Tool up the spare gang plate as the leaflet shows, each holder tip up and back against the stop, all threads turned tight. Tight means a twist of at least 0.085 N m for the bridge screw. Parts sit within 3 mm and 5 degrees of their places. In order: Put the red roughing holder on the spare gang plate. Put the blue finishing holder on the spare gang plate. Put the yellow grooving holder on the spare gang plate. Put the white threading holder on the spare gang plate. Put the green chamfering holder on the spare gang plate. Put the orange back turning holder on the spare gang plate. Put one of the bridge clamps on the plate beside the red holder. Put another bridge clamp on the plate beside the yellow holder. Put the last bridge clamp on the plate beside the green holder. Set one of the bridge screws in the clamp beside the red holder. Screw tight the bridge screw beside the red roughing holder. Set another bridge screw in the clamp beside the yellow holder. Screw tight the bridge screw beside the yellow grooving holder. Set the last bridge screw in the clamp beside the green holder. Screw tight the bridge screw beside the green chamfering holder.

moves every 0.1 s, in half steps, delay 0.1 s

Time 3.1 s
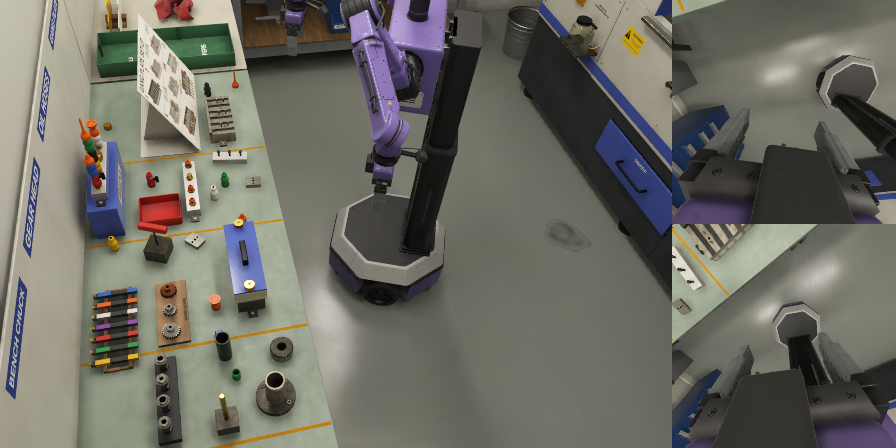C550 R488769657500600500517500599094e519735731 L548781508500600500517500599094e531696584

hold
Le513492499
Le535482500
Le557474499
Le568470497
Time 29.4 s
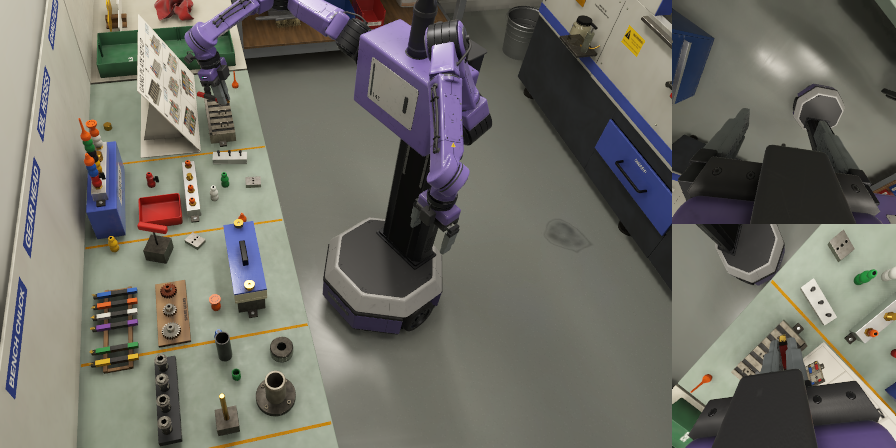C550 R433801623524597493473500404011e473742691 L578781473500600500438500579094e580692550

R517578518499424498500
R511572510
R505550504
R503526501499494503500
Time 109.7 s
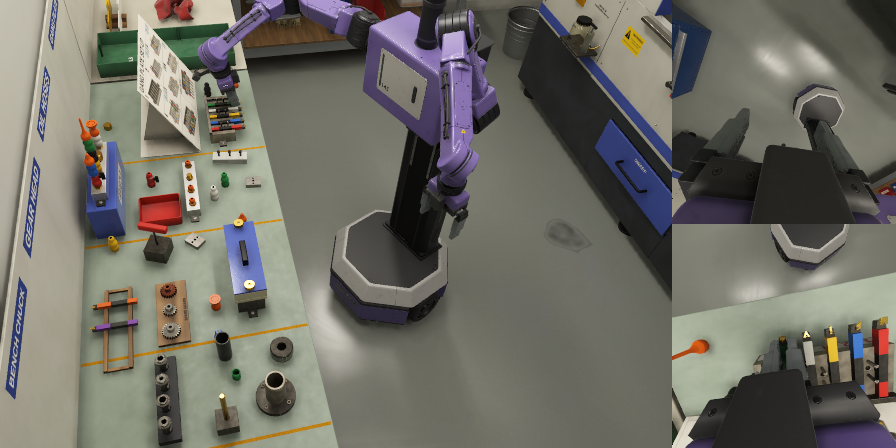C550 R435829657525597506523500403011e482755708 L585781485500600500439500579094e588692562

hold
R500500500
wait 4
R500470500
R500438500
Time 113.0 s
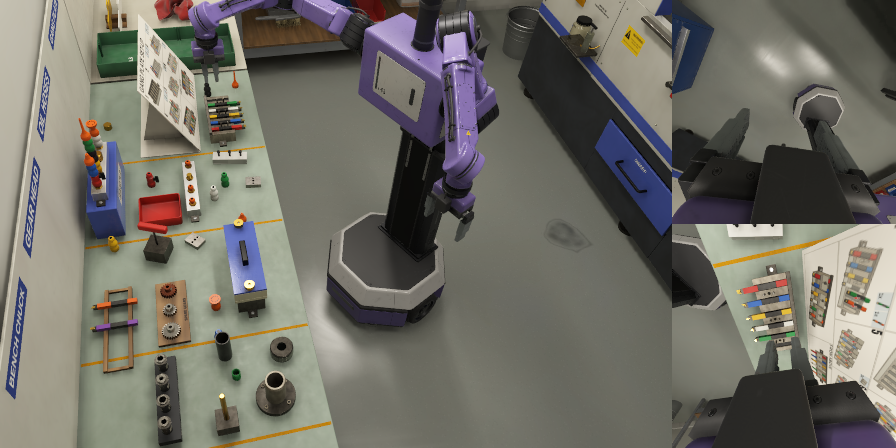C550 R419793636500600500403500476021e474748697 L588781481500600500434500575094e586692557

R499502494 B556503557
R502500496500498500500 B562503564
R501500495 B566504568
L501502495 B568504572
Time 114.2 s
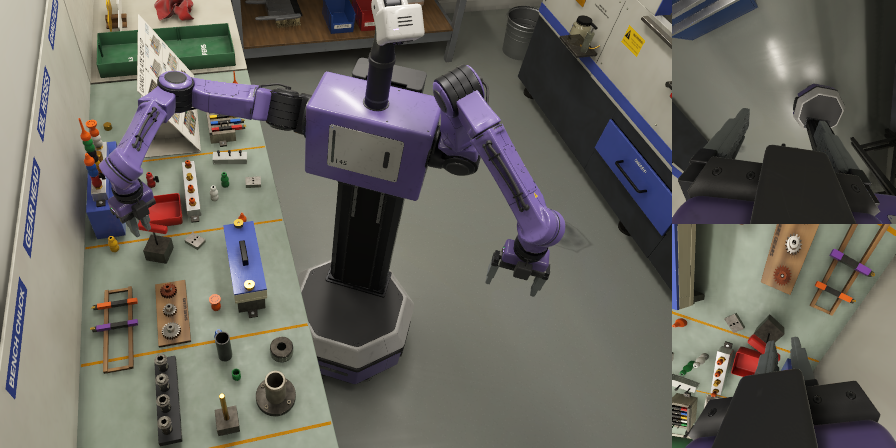C550 R397794477500600500432500427021e410748560 L623781438500600500404500528094e581692502

R500496507 B524501525
L499498505 B513501513
R499496510
L497496506
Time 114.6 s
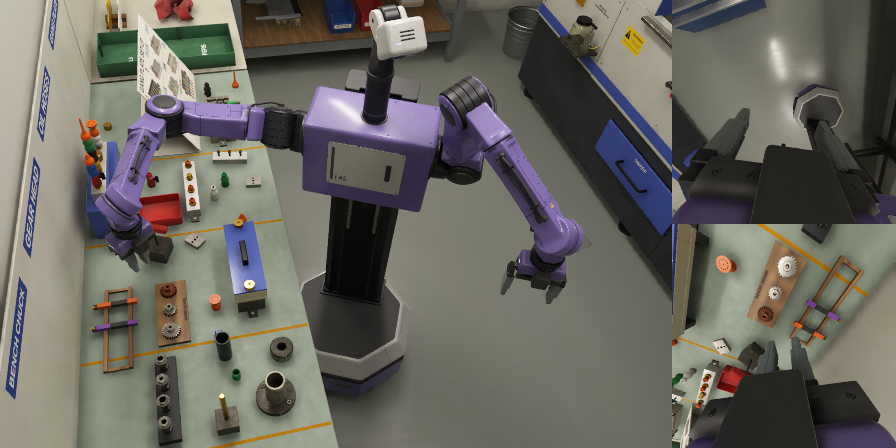C550 R401794456500600501437500422021e408748539 L629782433500600500402500521094e582692494

R500498507
hold
hold
hold
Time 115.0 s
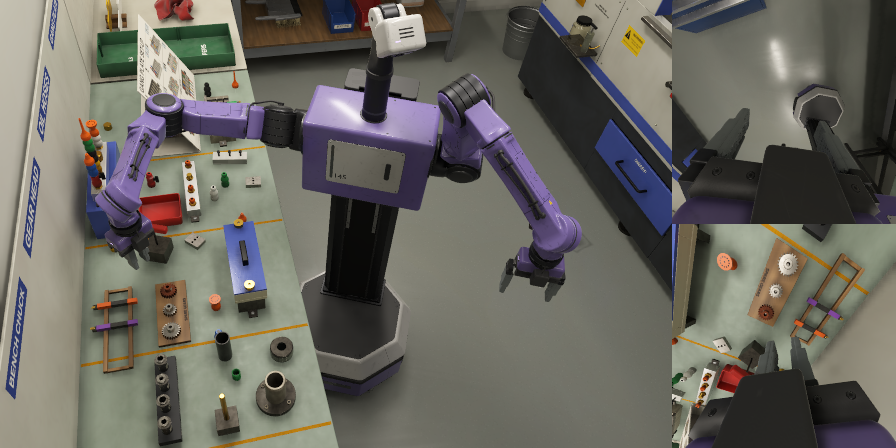C550 R400794457500600500437500422021e408748540 L629781434500600500402500521094e582692494

hold
hold
hold
hold
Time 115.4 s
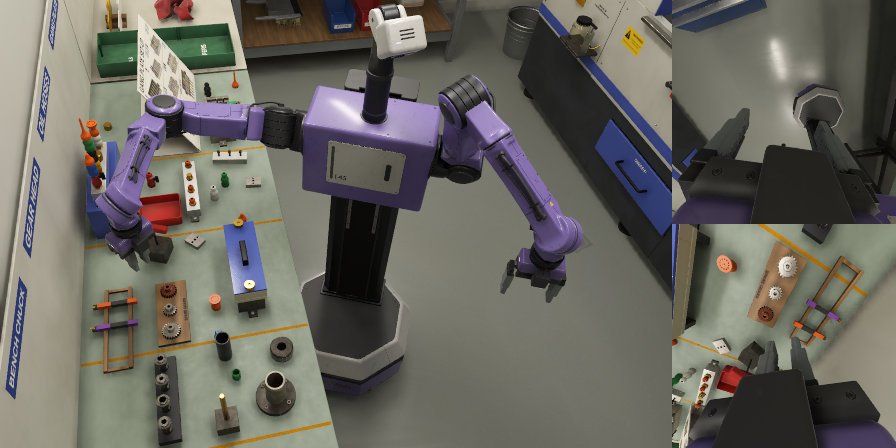C550 R401794456500600500438500422021e408748540 L629781434500600500402500521094e582692494

hold
R480500493496532498505 B500500500
R456502489494568494500
R435508485490604494500
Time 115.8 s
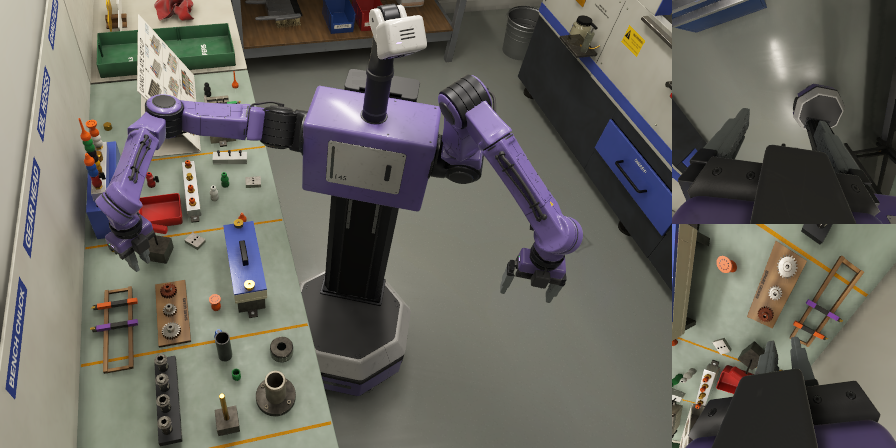C550 R400794456500600500435500424026e408748540 L629781434500600500402500521094e582692494

R426514481487624494500
R425520479485636495500
R426528481485640497500
R433536484482642501500
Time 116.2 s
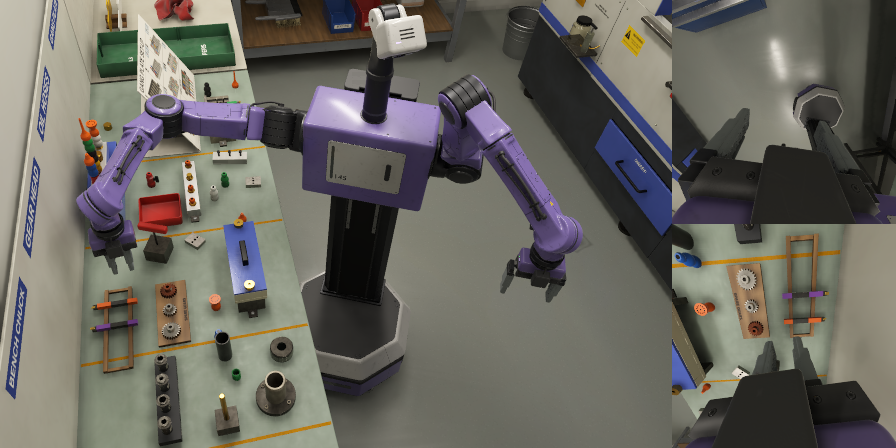C550 R390796453502600493403500475026e408747539 L629781434500600500402500521094e582692494

R439544487482644506500
R447554489484644509500e498512497
R454562492485644511500
R463572496489642513500
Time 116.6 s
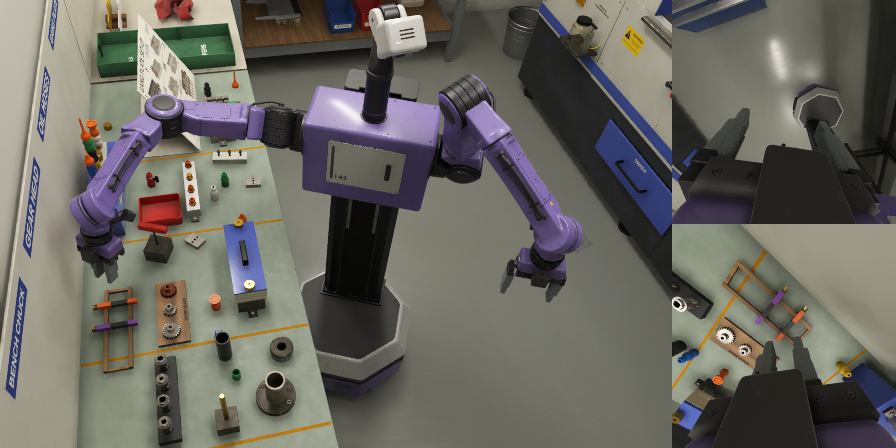C550 R379802451491599487414500551026e408748539 L629781434500600500402500521094e582692494

R471578498490632515500
R481582499493596511500
R489580502
R496558500
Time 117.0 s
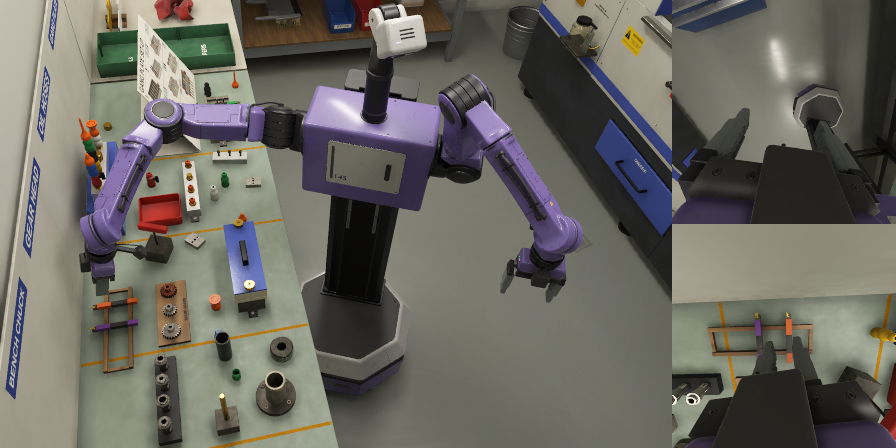C550 R374814450477597493470499595026e409748534 L629781434500600500402500521094e582692494

R498534501
hold
hold
R503500501500500500500
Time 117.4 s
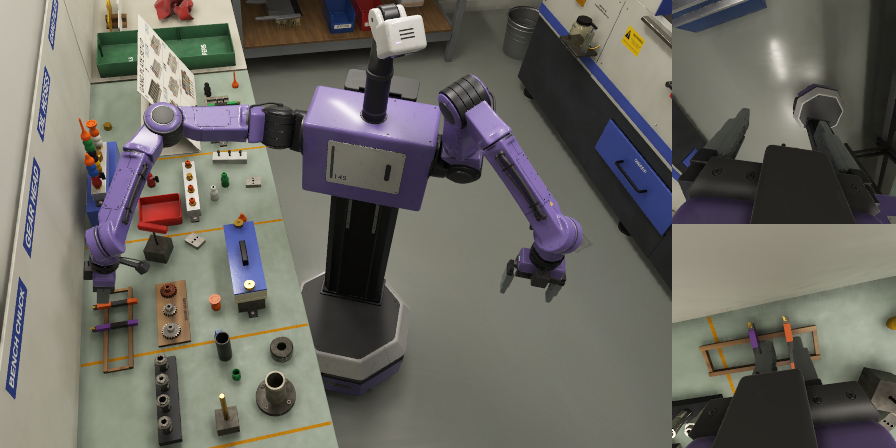C550 R373822450475597495479500598026e409749532 L629781434500600500402500521094e582692494

hold
R500498500
hold
hold
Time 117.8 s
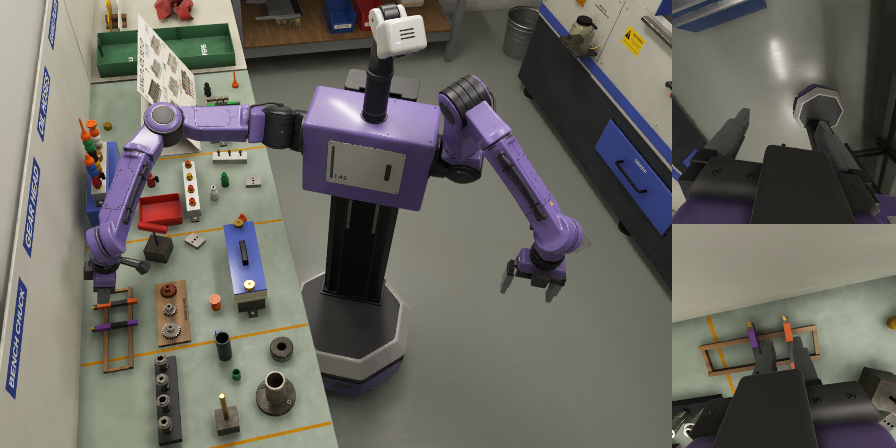C550 R374822451475597495479500598026e409749532 L629781434500600500402500521094e582692494

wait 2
R489516502
R476532502
R467554503500498500500
R464566502
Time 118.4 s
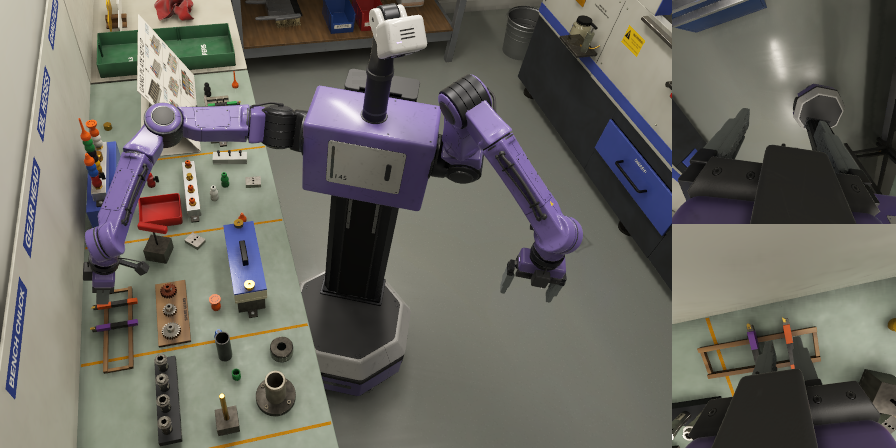C550 R372823451475597495479500598026e409749531 L629781434500600500402500521094e582692494

R473564502
R485554502e502520487
R494534501
hold
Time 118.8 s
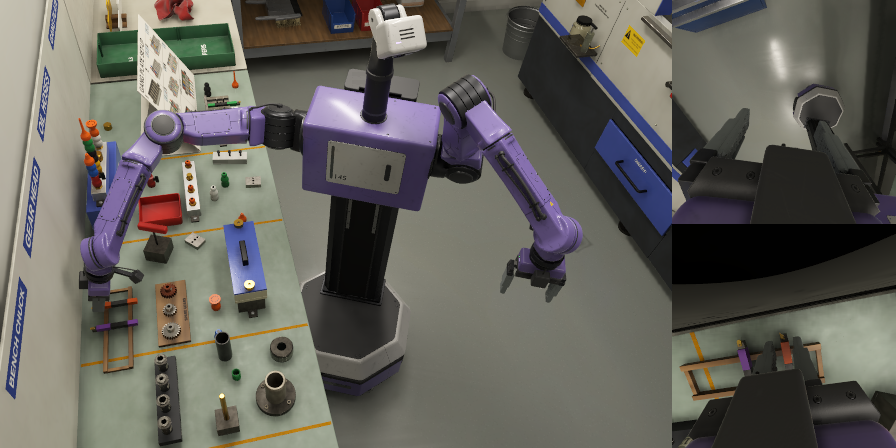C550 R368833451475597495478500598026e409751528 L629781434500600500402500521094e582692494

hold
hold
hold
R502500499498500501474
hold
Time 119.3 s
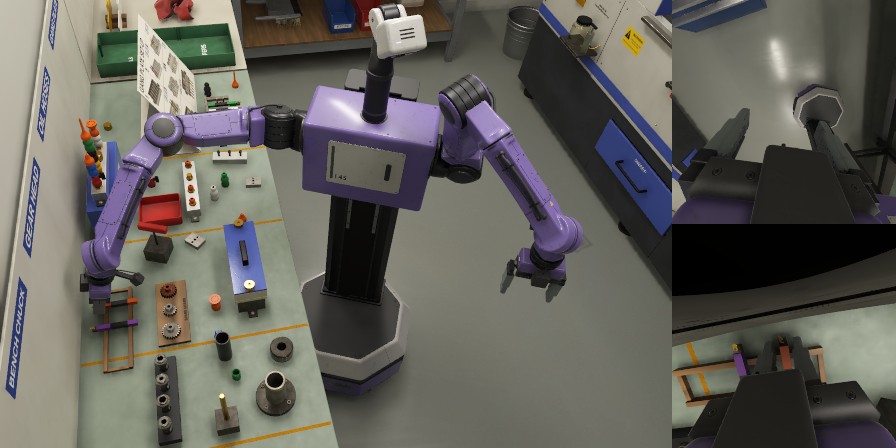C550 R367835451475597494478500598026e409753527 L629781434500600500402500521094e582692494

hold
hold
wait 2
R500464500
R500428500500498500500
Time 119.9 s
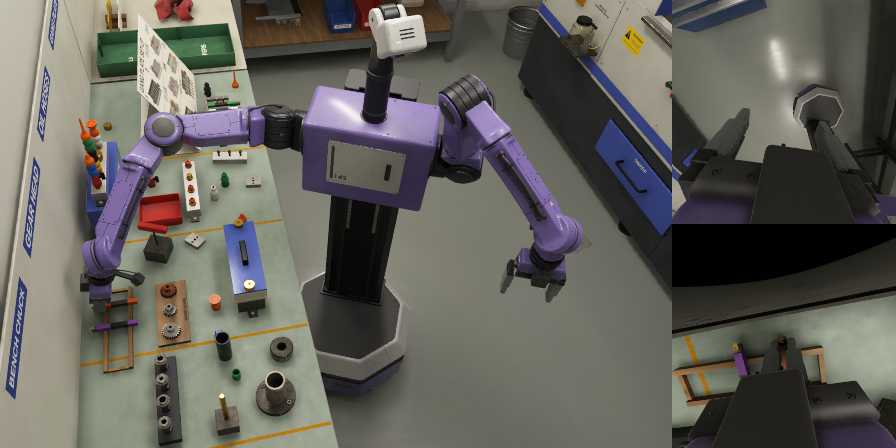C550 R367835451475597494478500598011e409753528 L629781434500600500402500521094e582692494

R502388499500488500500
R504366500502470499500
R514360496502434499500
R528366493502400499500
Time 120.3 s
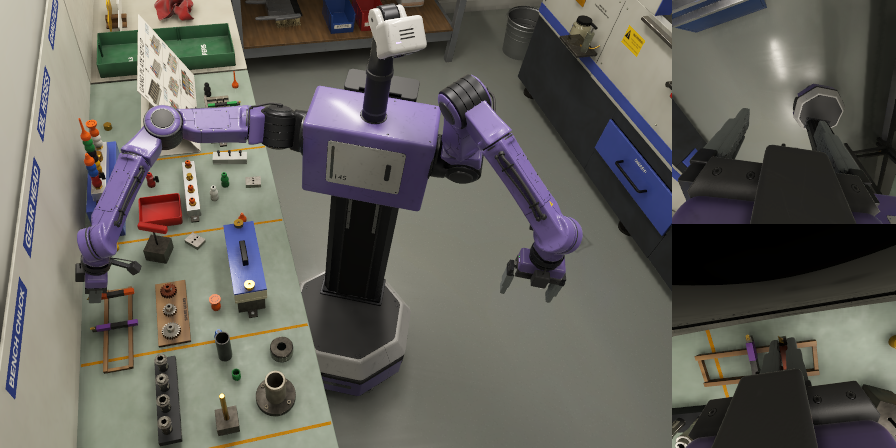C550 R368822451475596492472501596011e409750532 L629781434500600500402500521094e582692494

R545384490500374500500
R565400488500362500500
R589420485500356500500
R608438483500354500500
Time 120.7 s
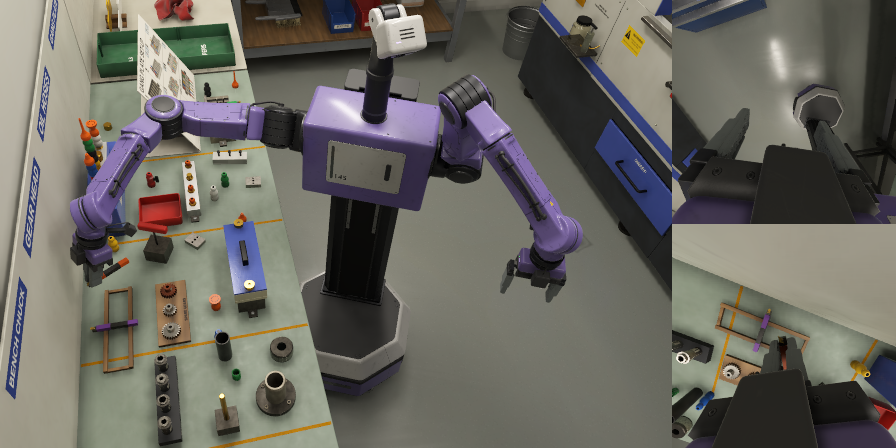C550 R373802449484597480423500564011e408749540 L629781434500600500402500521094e582692494

R629458483500356500500e499506505
R640474483500358500500
R643488486500368500500
R630494489500384500500
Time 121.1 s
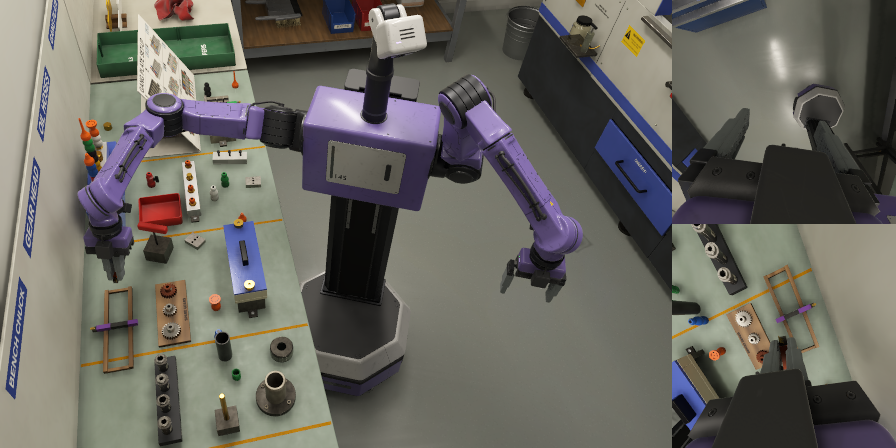C550 R392794446502597474400500491011e408750542 L629781434500600500402500521094e582692494

R593498492501420497500
hold
hold
R505500501500494500500
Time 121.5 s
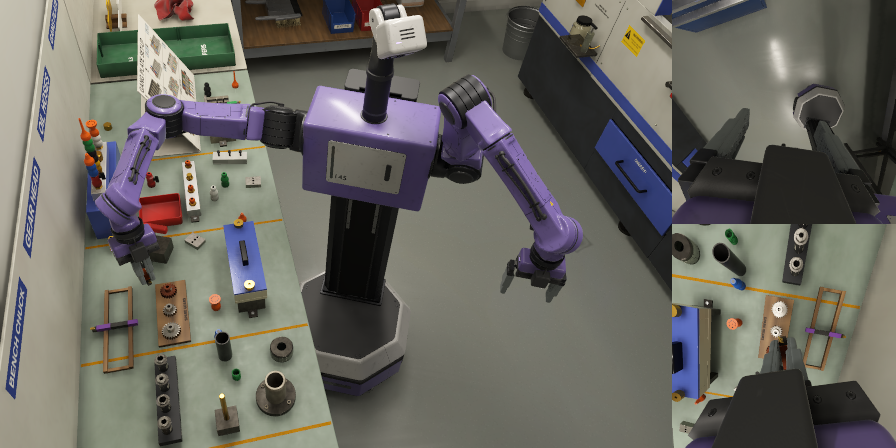C550 R408793445515597479417500444011e408748540 L629781434500600500402500521094e582692494

hold
hold
hold
B498500497
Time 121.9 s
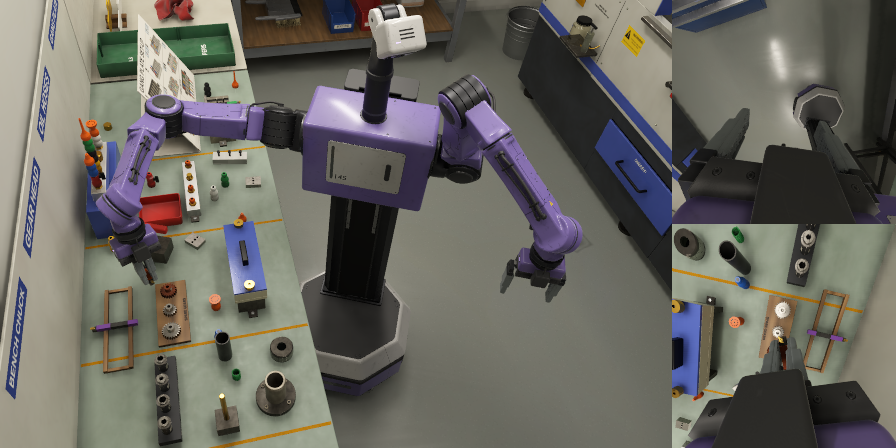C550 R409793445515597479419500442011e408748540 L629781434500600500402500521094e582692494

R500500500 B490500490
B480500478
L500496507 B469501466
R498494513 L499494510 B459502455
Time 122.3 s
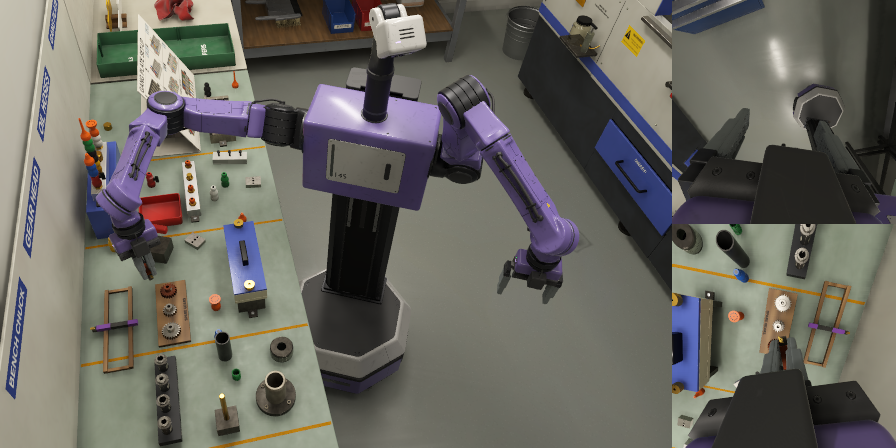C550 R407794452514597479417500444011e409748548 L626782434500600501403500524094e581692497

B450502447
B443503440
L501500502 B437504433
R502496503 B433504427
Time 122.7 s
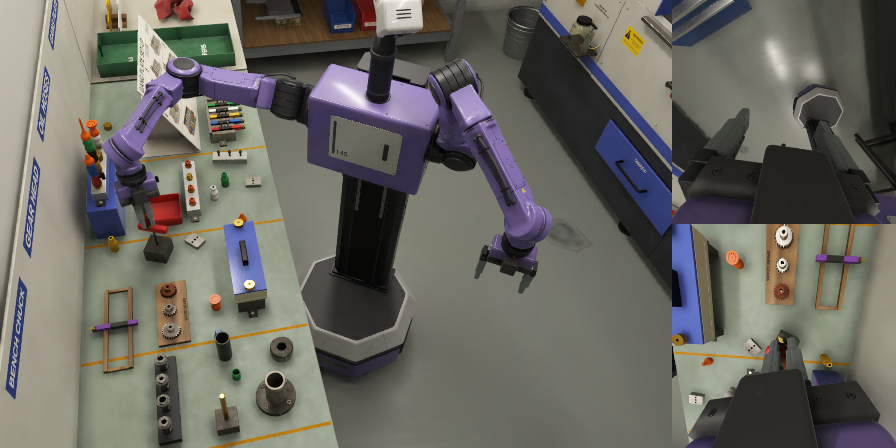C550 R399794494511597477410500457011e416748588 L613781443500600500408500538094e579692511

B431504426
B431505425
B432505425
B436504430
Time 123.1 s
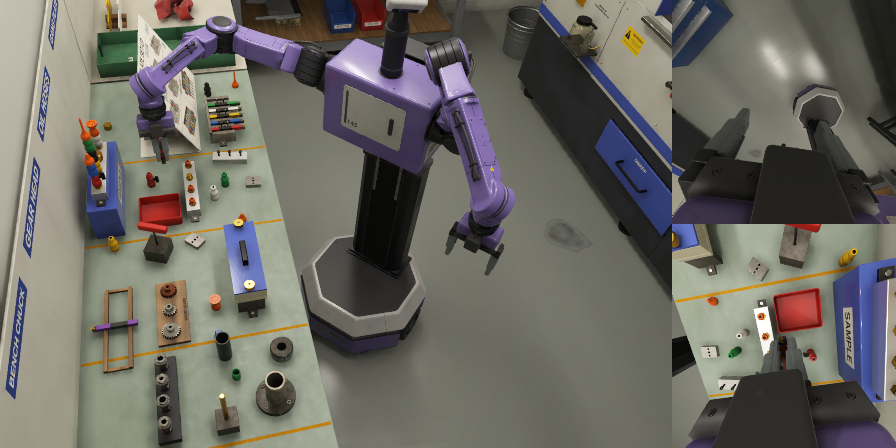C550 R399794556506597475402500478011e436748643 L597781458500600500418500558094e578692532

B441504437
B447503443
B455503451
R500500496 B464502462
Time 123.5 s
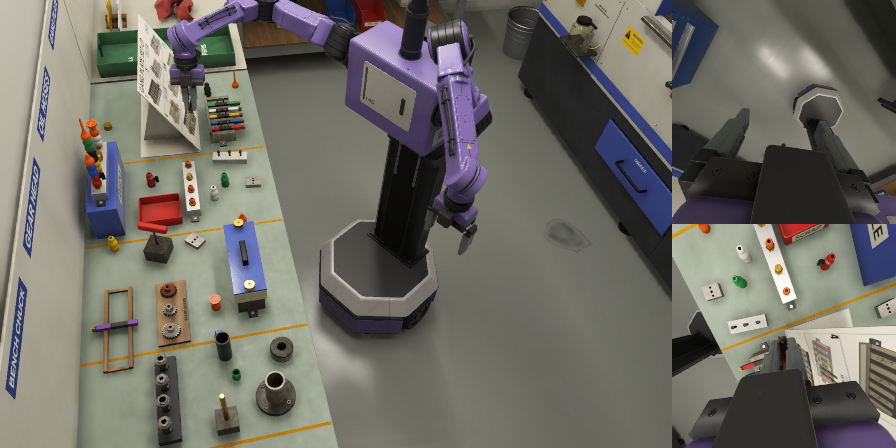C550 R411793608501596474400500498011e464749686 L586781474500600500431500572094e582692550

R499502494 L500502496 B474501473
R498502492 B485501486
R498502489 L502504492
hold
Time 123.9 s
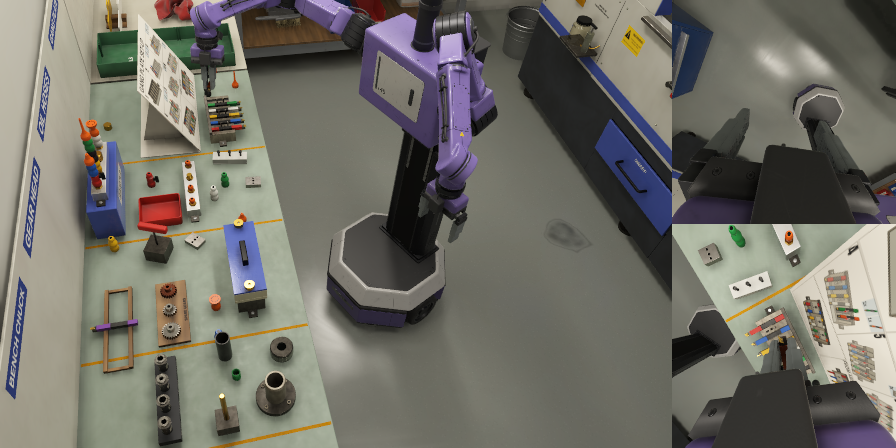C550 R420793631498596474400500506011e480748704 L584781482500600500437500578094e585692558

hold
hold
hold
hold
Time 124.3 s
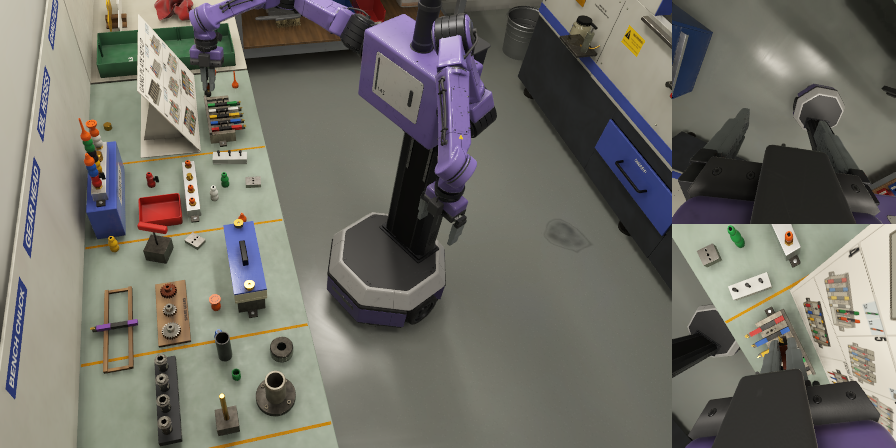C550 R420794629499597474400500506011e479748703 L583781481500600500438500578094e585692558

hold
hold
hold
hold
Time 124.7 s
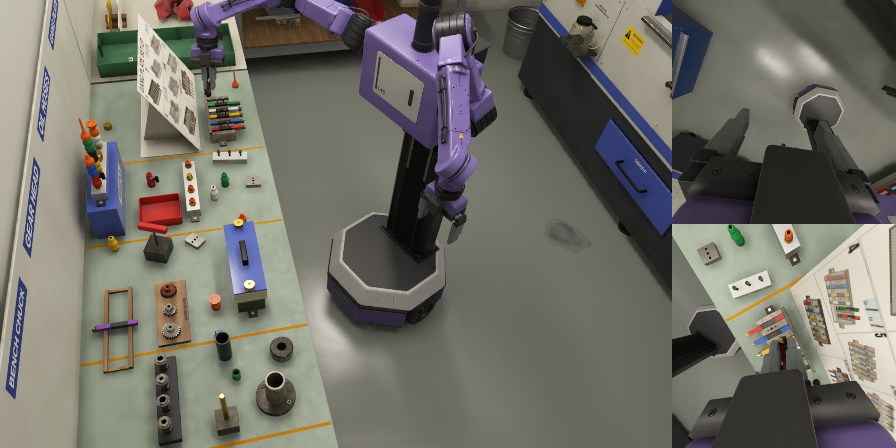C550 R420794630498597474400500507011e480748704 L583781481500600500438500578094e585692558

hold
R507498528500468500500 B500500500
R513500557500434500500
R519504588500398500500
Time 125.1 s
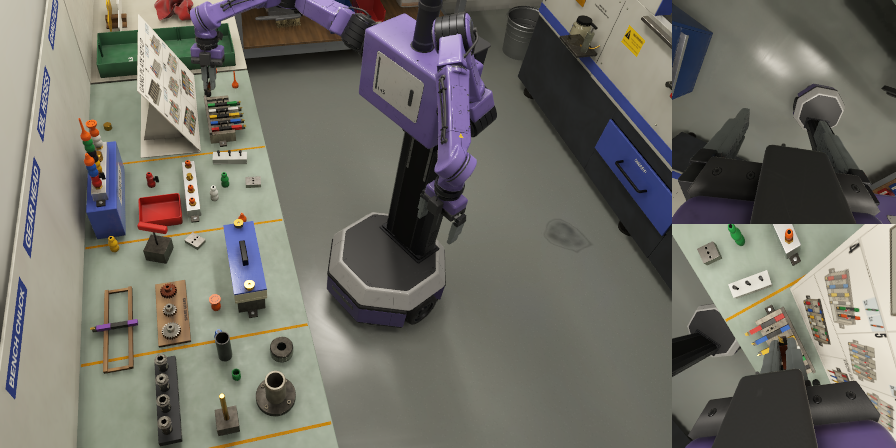C550 R420794631499597474400500504011e480748704 L583781481500600500438500578094e585692558

R524510604500376500500
R523518607500364500500
R522528601500358500500
R518542587502356499500
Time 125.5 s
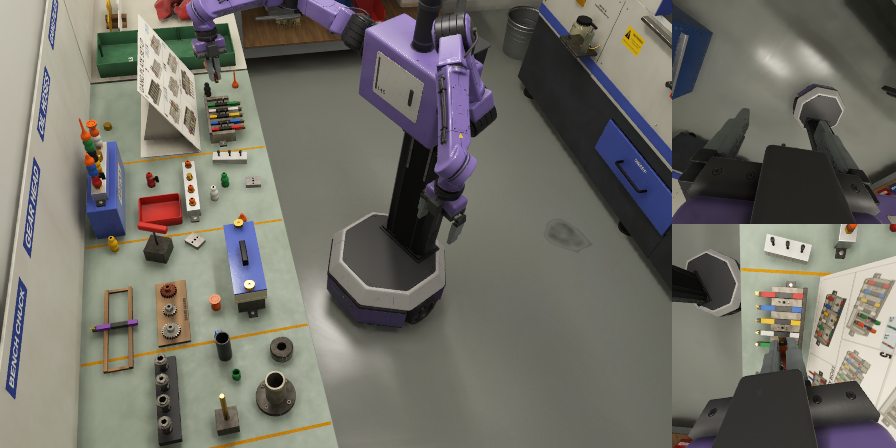C550 R423795646514597478416499446011e483751708 L583781481500600500438500578094e585692558

R517554576502354499500
R511568563502356499500
R507576552500364500500
R504582535500400500500
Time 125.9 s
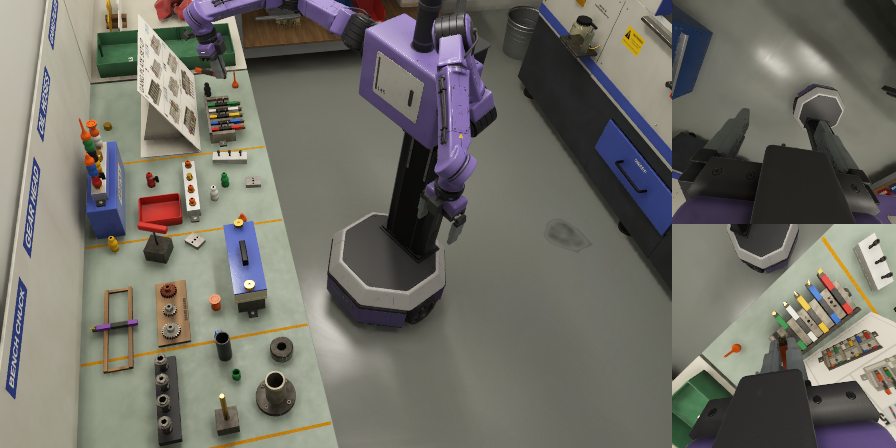C550 R426803658525597495479500402011e482752708 L583781481500600500438500578094e585692558

R503580521500442500500
R502558511
hold
hold
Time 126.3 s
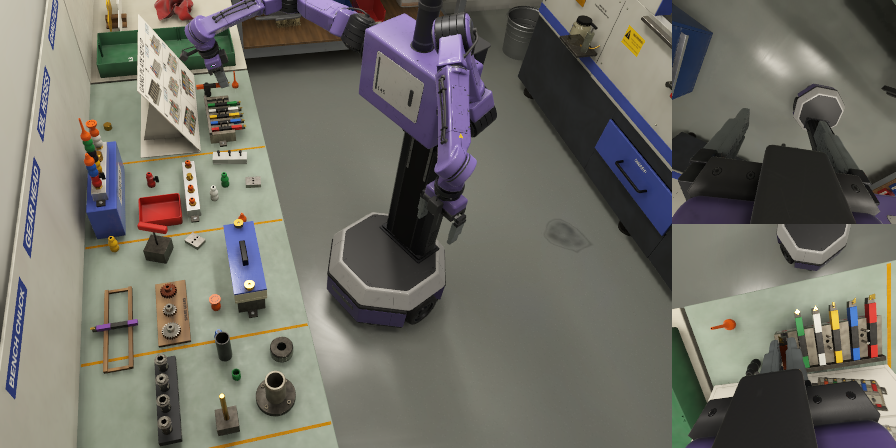C550 R427815663526596506522500403011e481754707 L583781481500600500438500578094e585692558

hold
hold
hold
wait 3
R519512505
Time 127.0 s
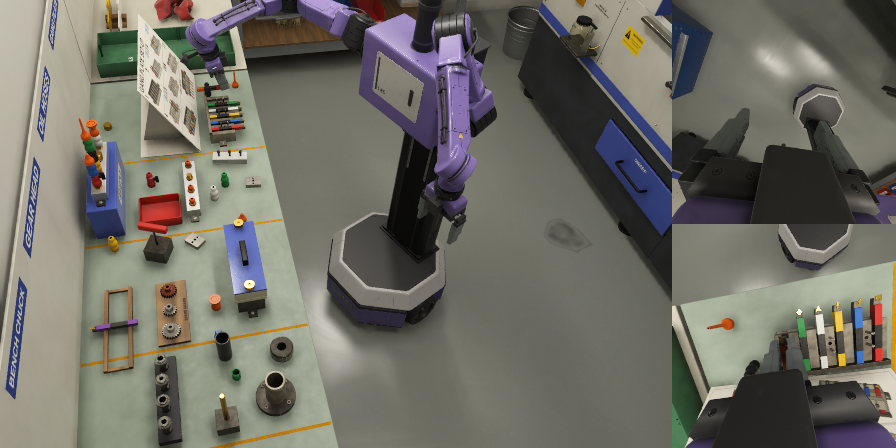C550 R427817663526596506523500403011e481754707 L583781481500600500438500578094e585692558

R537526508
R547544512
R543552510
R529550506
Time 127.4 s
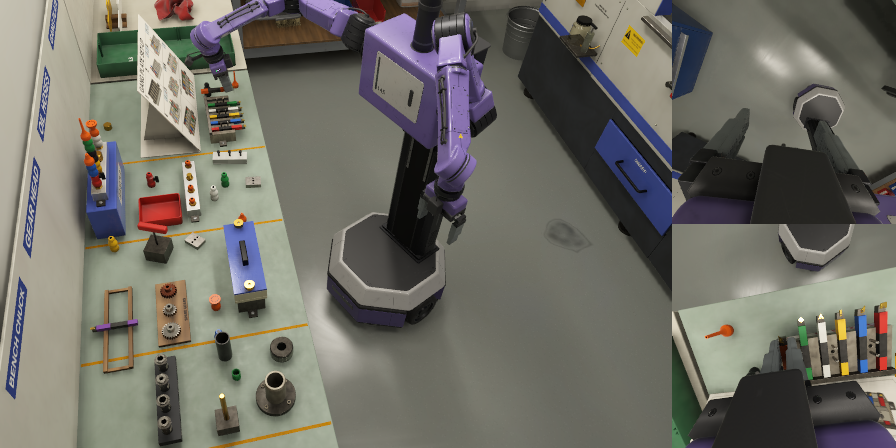C550 R431820664525597506523500403011e484756710 L583781481500600500438500578094e585692558

R515542503
R504532500
R500522500
R497514499
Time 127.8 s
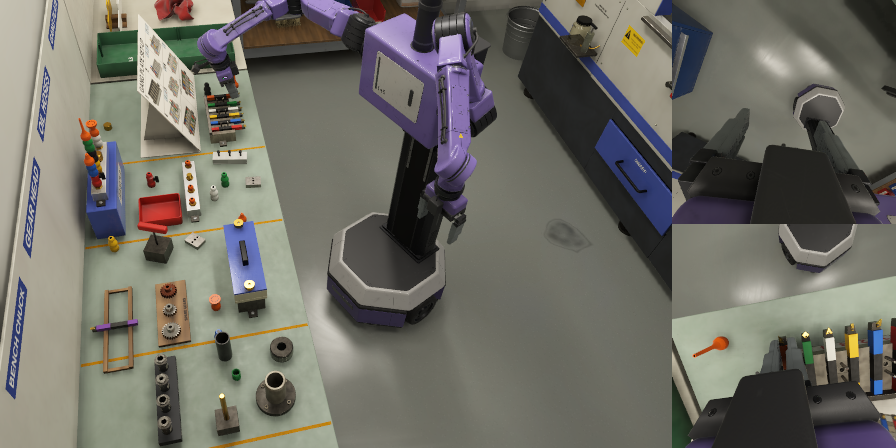C550 R434828665526596506523500403011e485758712 L583781481500600500438500578094e585692558

R495506499
hold
hold
hold
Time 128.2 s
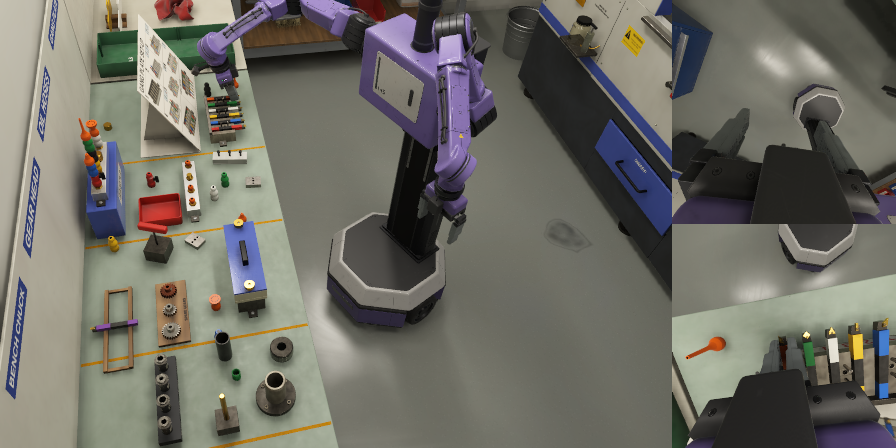C550 R434830665526596506523500403011e485758711 L583781481500600500438500578094e585692558

R497500499500500500510
hold
hold
R500500500
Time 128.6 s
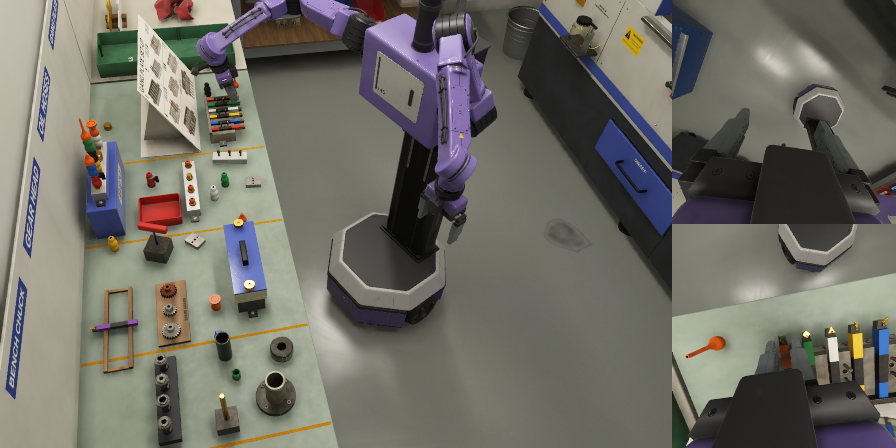C550 R433830665526596506523500403021e484757711 L583781481500600500438500578094e585692558

hold
hold
hold
hold
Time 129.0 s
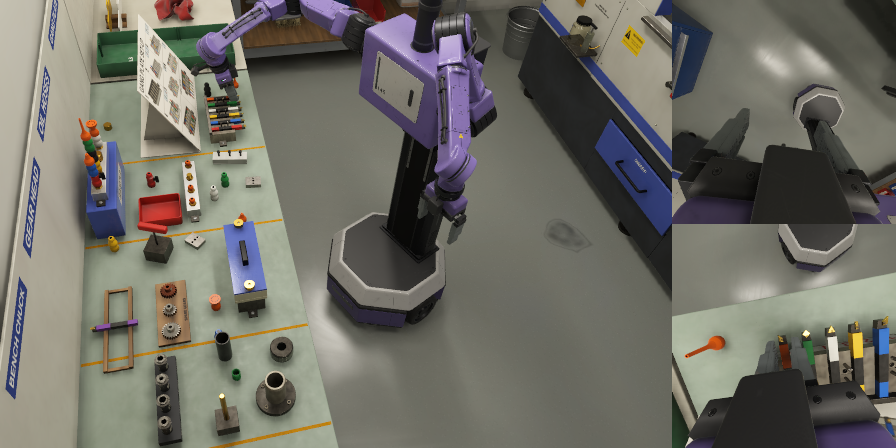C550 R433830665526596506523500403021e484757711 L583781481500600500438500578094e585692558

R500466500
R502430499
R501390495498502501500
R505370488499502503500
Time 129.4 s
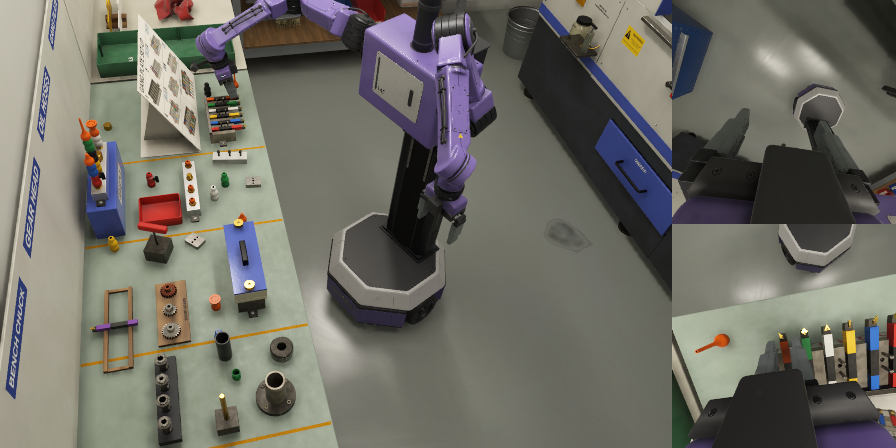C550 R433824665526596506523500403021e485757711 L583781481500600500438500578094e585692558

R508366470499502505500
R514372448500502507500
R520392419498504508500
R528416393499504510500
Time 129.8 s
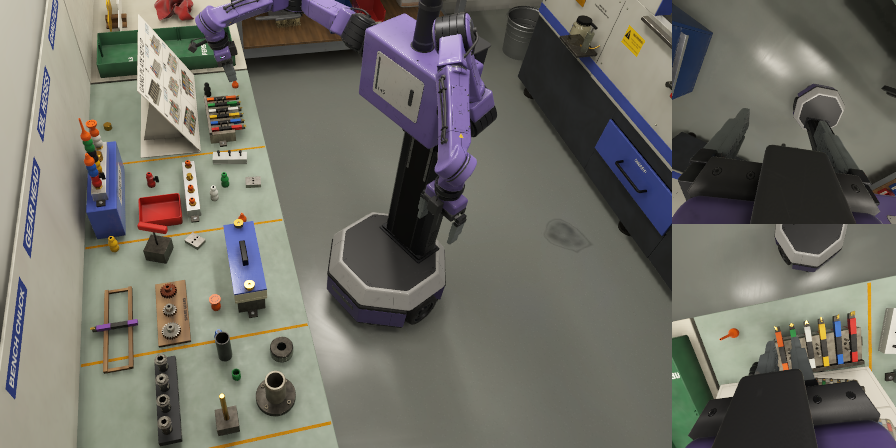C550 R435803660522597505522500402021e486756712 L583781481500600500438500578094e585692558

R533446374498504508500e464466454
R538468362500504507500e460466444
R539486357500504507500
R541496356498504508500
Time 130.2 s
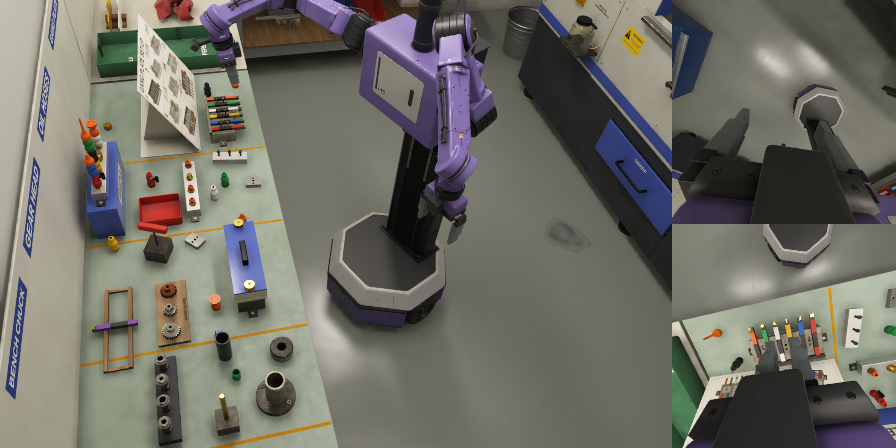C550 R439794640518598504519500402021e481750706 L583781481500600500438500578094e585692558

R541500356498504508500
R538500355497504506500
R538500355497504506500
R538502355498504508500e468472398
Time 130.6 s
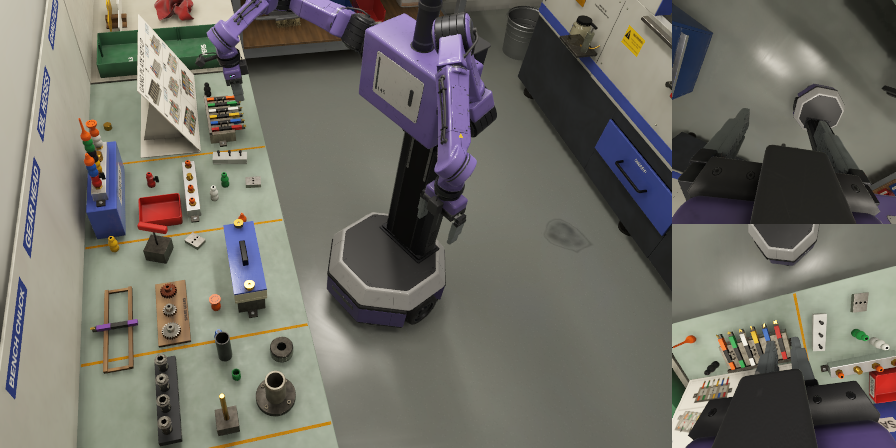C550 R446794617514599503517501402021e474744693 L583781481500600500438500578094e585692558

R538502355496504509500
R540506354496504509500
R539516357496504509500
R538534362496504509500
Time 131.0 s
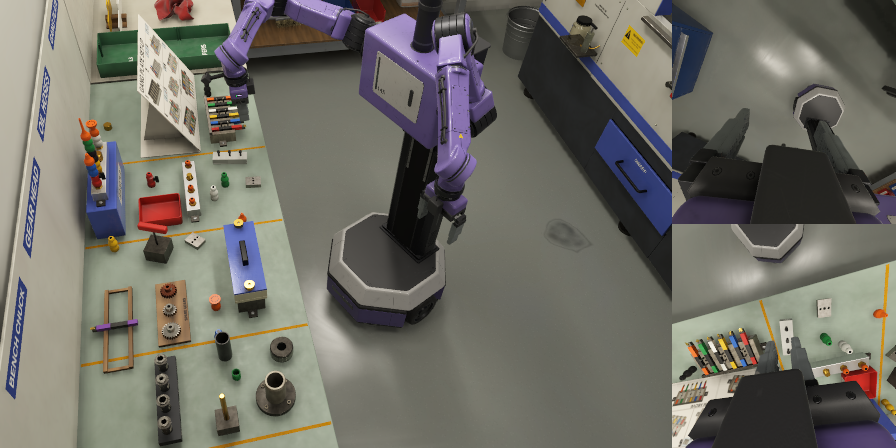C550 R452794594509600502515501401021e470739676 L583781481500600500438500578094e585692558

R531562375497504511500e493512393
R525590395497504511500e494530406
R516616424497504511500e494546430
R510630450496504509500e493554448
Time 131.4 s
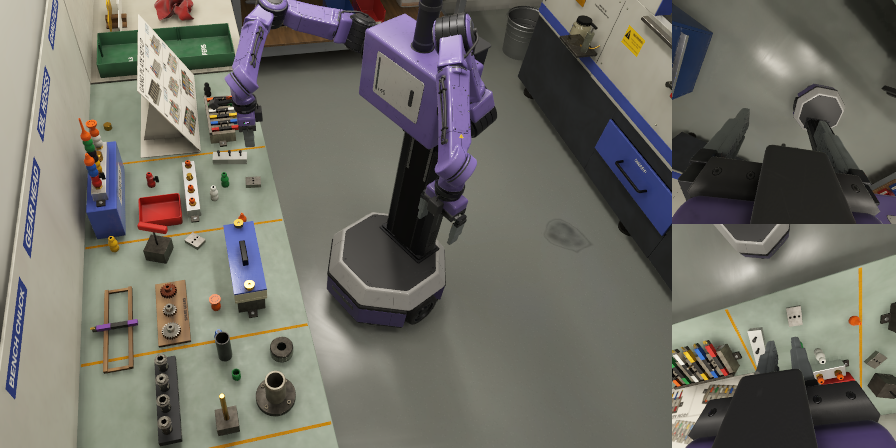C550 R457804575504600502513501401021e468739658 L583781481500600500438500578094e585692558

R504622475e493552469
R501604490e494546482
R499570498e496534493
hold
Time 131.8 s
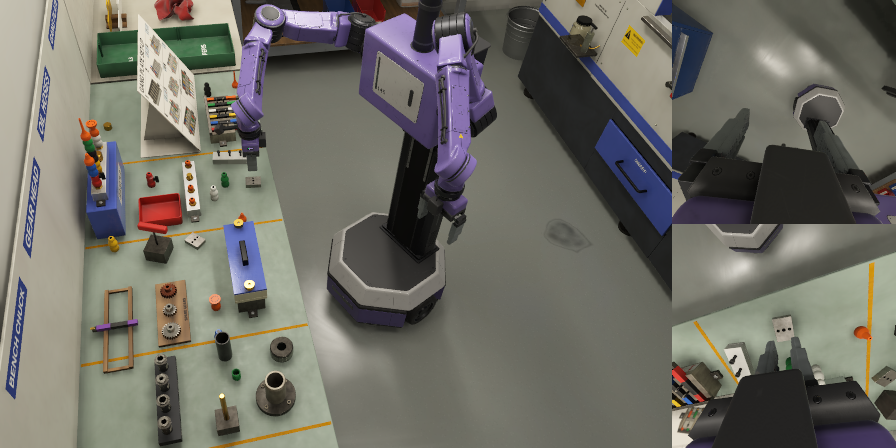C550 R458822570501600501511501401021e467747651 L583781481500600500438500578094e585692558

hold
hold
hold
R500500500
R500500500501500502529
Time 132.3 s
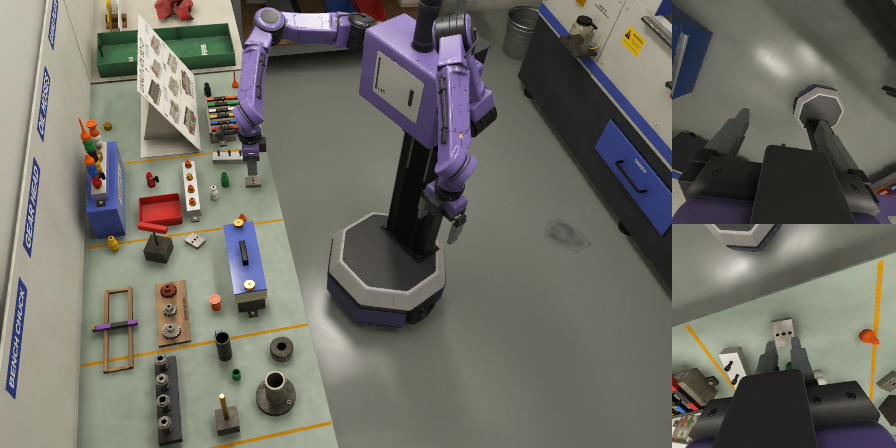C550 R458825570501600500511500401021e467750651 L583781481500600500438500578094e585692558

hold
hold
hold
hold
hold
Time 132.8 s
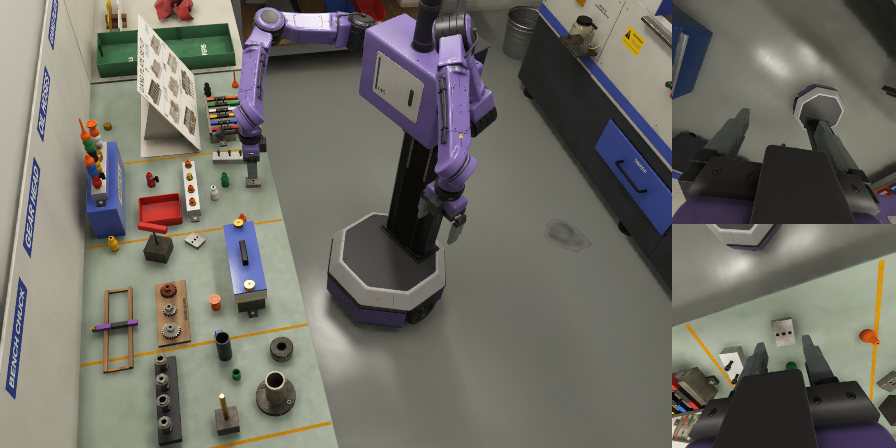C550 R458825570500600500511500401050e467750651 L583781481500600500438500578094e585692558

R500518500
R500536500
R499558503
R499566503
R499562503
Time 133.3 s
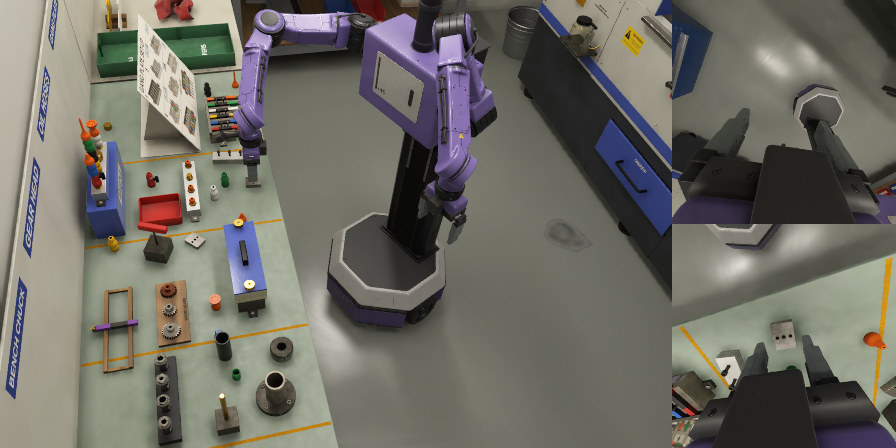C550 R458829570500600501511501401050e467751650 L583781481500600500438500578094e585692558

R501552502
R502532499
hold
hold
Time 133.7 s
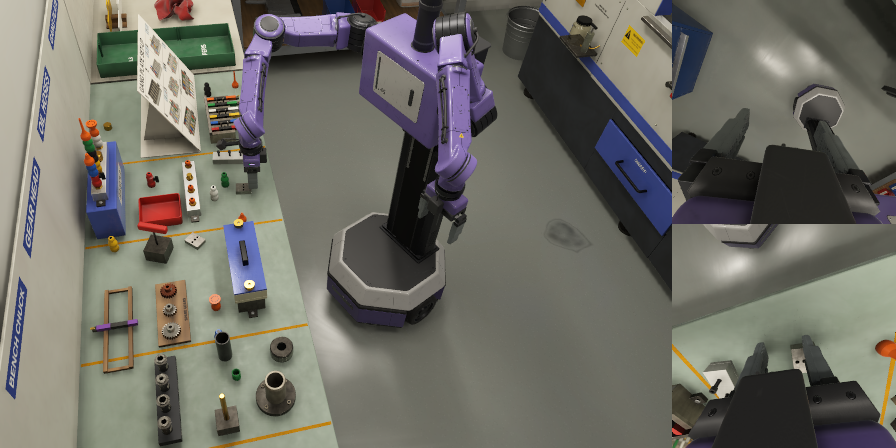C550 R457836570499600499511499401050e467754649 L583781481500600500438500578094e585692558

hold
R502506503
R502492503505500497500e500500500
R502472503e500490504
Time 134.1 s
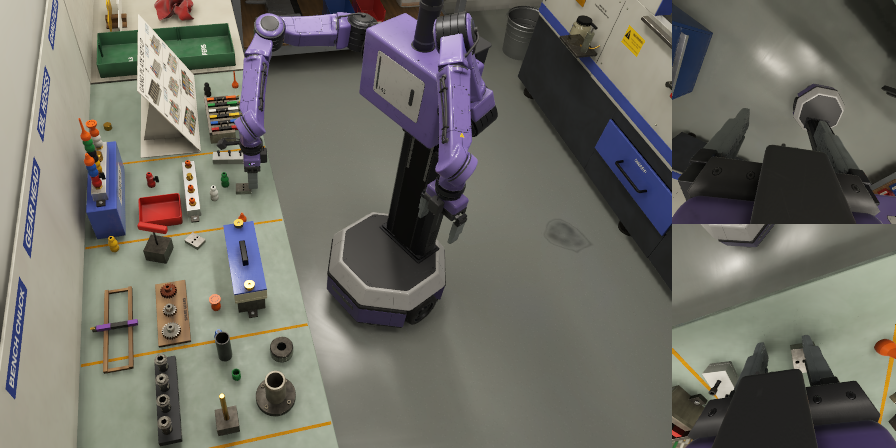C550 R457836570499600498511498401051e467754650 L583781481500600500438500578094e585692558

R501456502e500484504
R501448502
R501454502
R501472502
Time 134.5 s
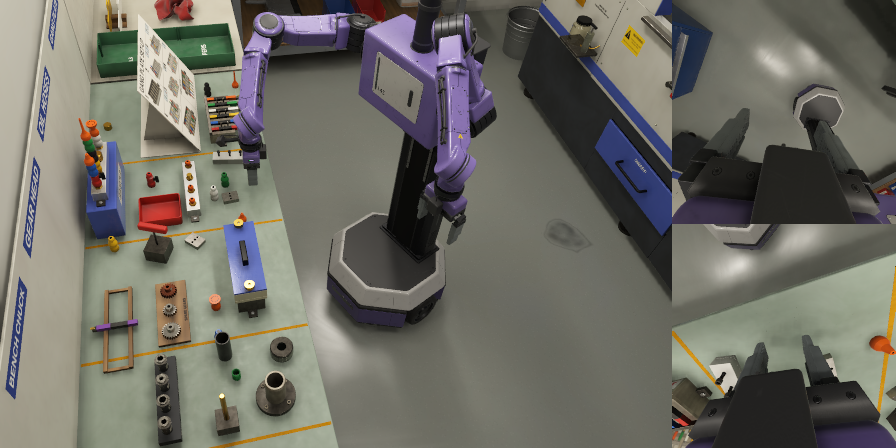C550 R457831570500600500511500401050e467752650 L583781481500600500438500578094e585692558

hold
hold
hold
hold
